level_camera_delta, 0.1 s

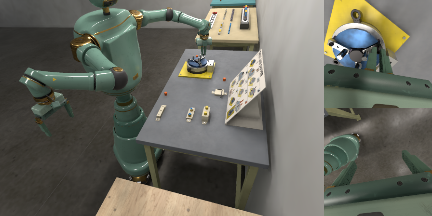R -476 531 602, 0 100 0, -44 0 -90, 110. L 257 688 1477, 0 100 0, 100 0 4, 9. Base. Camera 805, -6 63 77, 100 10 0

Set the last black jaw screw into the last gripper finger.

R500500500 L500502500500500500491 B500500500
